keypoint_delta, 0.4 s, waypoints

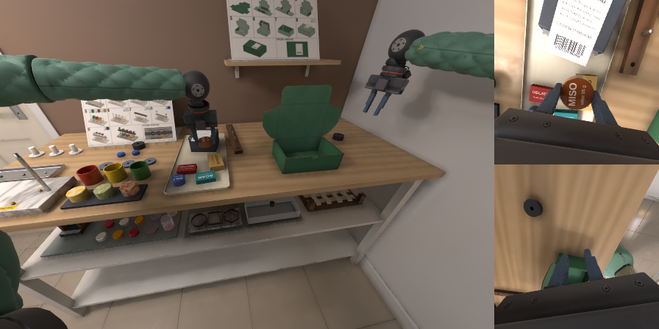R 493 196 659, -12 99 -1, 57 6 -82, 29. L -166 296 593, -2 99 14, 99 0 14, 55. Base. Camera 1238, 0 57 82, 100 0 0

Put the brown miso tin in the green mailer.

R501500500 L642491500496499499505499500 B500500500
